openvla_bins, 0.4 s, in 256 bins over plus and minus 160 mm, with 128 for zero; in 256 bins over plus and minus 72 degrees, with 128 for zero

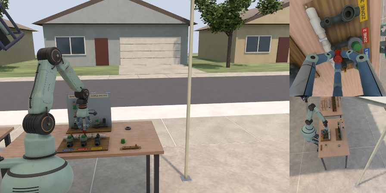R -425 224 1574, 1 98 22, -67 17 -72, 19, tips 0 -17 146, 15 8 146, -16 9 146. Base. Camera 685, -1 -97 -23

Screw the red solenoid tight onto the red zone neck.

128 142 131 128 128 128 8 128 128 128 128 128 128 128 128 128 128 128 128
